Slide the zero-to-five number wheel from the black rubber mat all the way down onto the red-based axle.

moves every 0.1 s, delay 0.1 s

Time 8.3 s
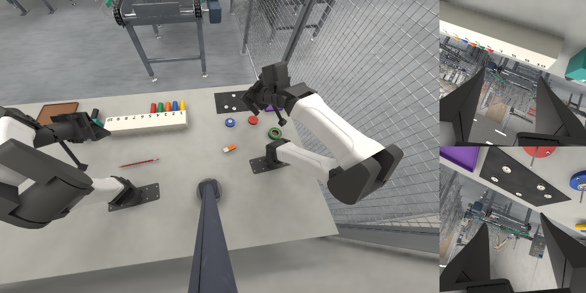C564 R542625368479570568441546434075 L385627329529566569407537504075

hold
R498501503499501502500
R494502508498503506500
R490505513496504510500
R488506515495506512500
R487507516494506513500
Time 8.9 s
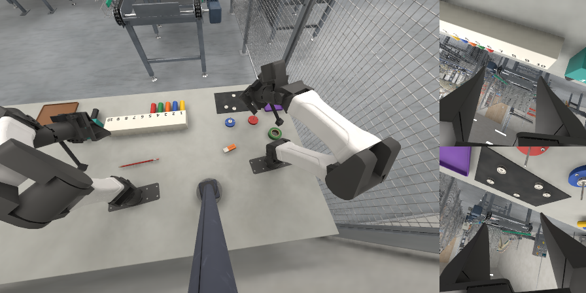C564 R539629370476572565433536435075 L385627329529566569407537504075

R487507516495506513500
R488507516495507513500
R488507516494507513500
R489512513493506512500
R489518509492506512500
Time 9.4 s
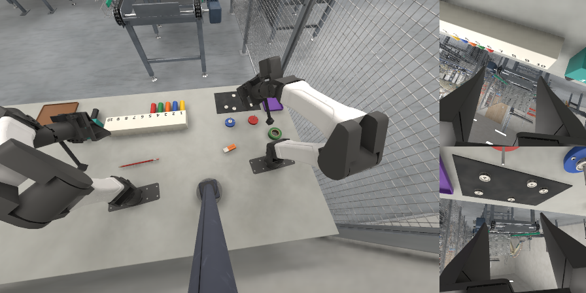C564 R534635376468575558422514440075 L385627329529566569407537504075

R491518507493506511500
R493515505494505509500
R496512502496503506500
hold
R500505499498501502500
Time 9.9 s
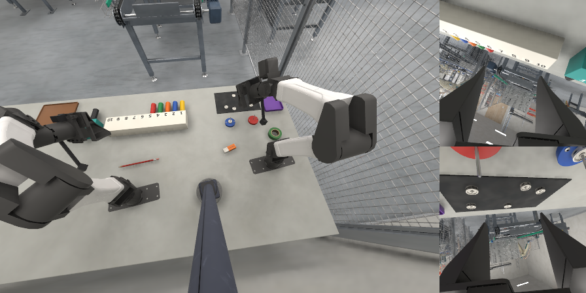C564 R531640378463575555417500444075 L385627329529566569407537504075

hold
hold
hold
R489506506500500499467
R478510512499499497500
R471518513499499496500
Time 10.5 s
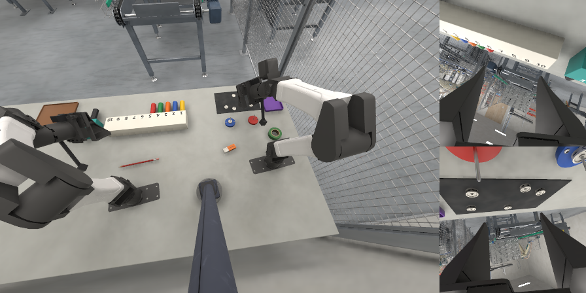C564 R529642379464576554417500444056 L385627329529566569407537504075

R470520513499499496500
R476520512500500497500
R484517511500500498500
R491510508
hold
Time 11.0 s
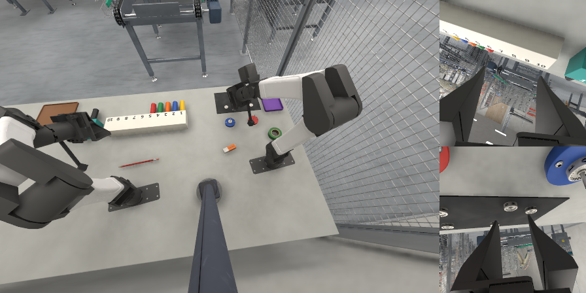C564 R519652382467580551418503443042 L385627329529566569407537504075

hold
hold
hold
R499506504500501500490
R500513504
R500515503500501500500
